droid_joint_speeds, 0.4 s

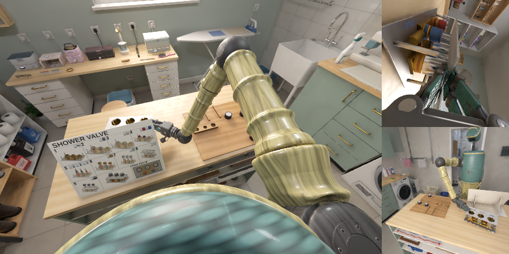R joints 102 11 21 106 -52 75 74, 755 54 949, 66 75 3, -1 -2 100, 4. Torso joints 770. Base. Head -16 50. Camera 125 -21 1614, 61 -17 -77, -27 -96 0

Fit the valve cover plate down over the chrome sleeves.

[-0.01, 0.00, 0.00, -0.01, 0.00, 0.00, 0.00, 1.00, 0.000, 0.000, 0.000, 0.000, 0.00, 0.00]
